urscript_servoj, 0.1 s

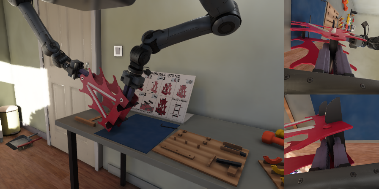R joints 61 21 -110 115 -50 -36 -11, 236 21 182, 0 32 -95, 0 -95 -32, 15. L joints 57 86 -125 110 5 41 -66, 242 278 249, 19 -90 -39, -1 -40 92, 14. Torso joints 651. Base. Camera -415 -477 400, 82 52 -24, 54 -84 4
servoj([1.0631, 0.3736, -1.9236, 2.0031, -0.8662, -0.6239, -0.1974]) # right
rq_move(215) # right
servoj([0.9956, 1.4953, -2.1819, 1.9227, 0.0847, 0.7097, -1.1496]) # left
rq_move(216) # left
set_torso([0.651])
set_base([0.000, 0.000, 0.0000])

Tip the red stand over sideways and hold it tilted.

servoj([1.0702, 0.2892, -1.8930, 1.9704, -0.9488, -0.6197, -0.1077]) # right
rq_move(254) # right
servoj([0.9232, 1.4278, -2.1874, 1.7656, 0.2087, 0.8360, -1.0906]) # left
rq_move(255) # left
